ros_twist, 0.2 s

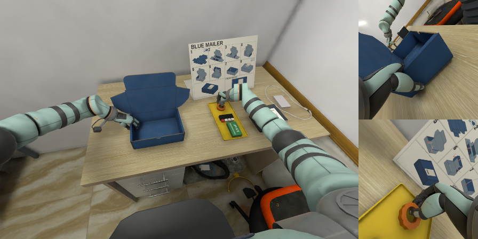R 631 -376 17, 0 0 -100, 100 0 0, 10, tips 13 28 105, 18 50 106, 3 51 105. L 547 123 28, 0 0 -100, -3 100 0, 8, tips 13 -41 104, 18 -62 105, 4 -62 105. Base. Head -12 47. Camera 127 -17 620, 58 -14 -80, -21 -98 2

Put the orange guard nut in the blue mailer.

right_twist: {linear: {x: 0.000, y: 0.000, z: 0.000}, angular: {x: 0.00, y: 0.00, z: 0.00}}
right_gripper: {position: 0.000}
right_thumb: {thumb_x: 0.000, thumb_y: 0.008, thumb_z: 0.000}
right_index: {index_x: 0.000, index_y: -0.014, index_z: 0.001}
right_middle: {middle_x: 0.000, middle_y: -0.013, middle_z: 0.001}
left_twist: {linear: {x: -0.002, y: 0.000, z: 0.116}, angular: {x: 0.00, y: 0.00, z: 0.00}}
left_gripper: {position: 0.015}
left_thumb: {thumb_x: 0.000, thumb_y: 0.032, thumb_z: -0.001}
left_index: {index_x: 0.000, index_y: -0.025, index_z: 0.001}
left_middle: {middle_x: 0.000, middle_y: -0.027, middle_z: 0.001}
cmd_vel: {linear: {x: 0.000, y: 0.000}, angular: {z: 0.00}}
head: {pan: 0.00, tilt: 0.00}
